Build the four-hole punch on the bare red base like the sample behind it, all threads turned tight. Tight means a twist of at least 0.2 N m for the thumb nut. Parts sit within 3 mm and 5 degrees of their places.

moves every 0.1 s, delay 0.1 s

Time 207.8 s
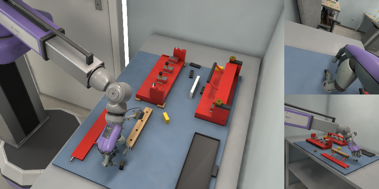C544 R483692369531594485442506419014t517524605i517570606m506536587r492531578l482532570e464639416

R496499500497467497500
R496499499498467497500t500501500i500498500
R496500498499467496500
R497500498499467496500t500499500i500499500
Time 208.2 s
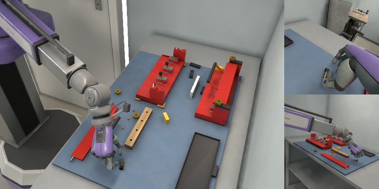C544 R482692369538593499484505401009t517527604i518567605m506536587r492531578l482532570e448640415

R497499498499467496500t500502499i501495498m500500499r500500498l500500499
R497499498500468496500t500501500i500499500m501500500r500501500l500501500
R497499498500468496500t500502499i500498499r500500499
R498499498501468495500t500500501i499502501m500500501r500500501
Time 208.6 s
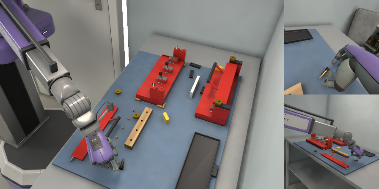C544 R482692369539591516530504405006t517529604i518565605m506536586r492531578l482532570e436641407

R499499498501467495500
R499499498501467495500
R499499498502467496500i500501500
R499499499503467497500r500500499
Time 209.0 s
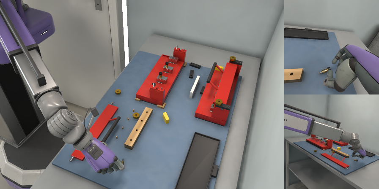C544 R481692369532589532569501428007t517529604i518566605m506536587r492531579l482533570e430643393

R500499499503467497500
R500500499503467497500
R501501499504468497500
R500506499503474498500
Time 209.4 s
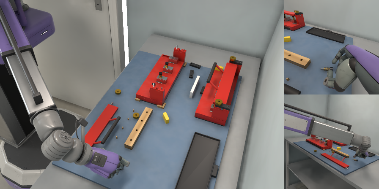C544 R480692370516587546594500466007t517529604i518566605m506536587r492531578l482533570e431645376

R500511499503482499500
R499512500502490500500
R499510500
R499505501
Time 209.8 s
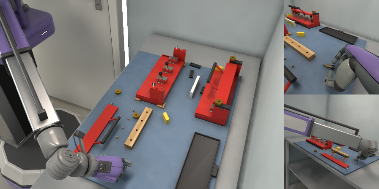C544 R480697369506585552599500488007t517529604i518566605m506536587r492531578l482533570e436649365

hold
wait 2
Ri499501502
Rt501494506i498509509
Rt500481515i497523514
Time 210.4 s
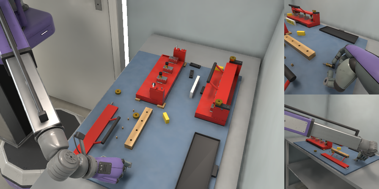C544 R480698369506585552599500488008t517529605i517567607m506536587r492531578l482533570e436651365

Rt501470516i498530511
Rt498470511i500524505
Rt499480503i501513500
Rt500489500i501507499
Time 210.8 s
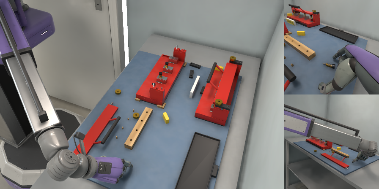C544 R480698369506585552599500488056t517497622i515599620m506536587r492531578l482533570e436651365

Rt500496500
Rt498498500
R500497499t498505500i500496501
R501492497500500501500t498508500i499493502
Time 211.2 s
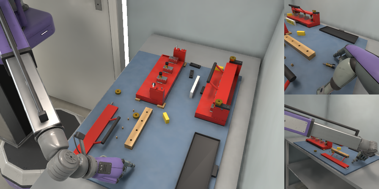C544 R480697369506585552599500488064t516490622i516603619m506536587r492531578l482533570e436651365

R504488492501499504500t499511500i499490503
R508486485502499507500t500510500
R510488482502499508500t500510500i500493502
R507493486501500506500t500510499i500492501
